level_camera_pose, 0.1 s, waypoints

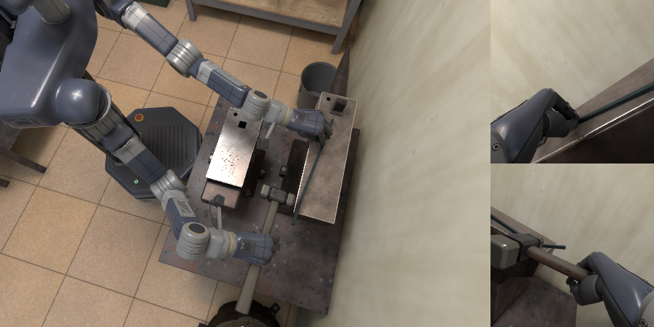R 74 821 54, 46 88 10, 88 -43 -22, 0, tips 11 49 118, 20 52 123, 6 40 76, -10 35 68, -23 36 63. L 234 799 347, 57 81 -13, -79 58 18, 0, tips 13 -44 124, 21 -52 126, 4 -53 125, -12 -46 121, -28 -49 109. Camera 1646, 0 95 32, 100 0 0
R519705264546588510588457478000t500500500i500500500m500500500r500500500l500500500 L558700337557581487421558518000t500500500i500500500m500500500r500500500l500500500

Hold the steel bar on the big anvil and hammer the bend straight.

R522704262546588513587458476000t502490503i498509503m501500494r501502494l502502495 L558701337556582487420557519000t502493498i499506498m500502499r500501500
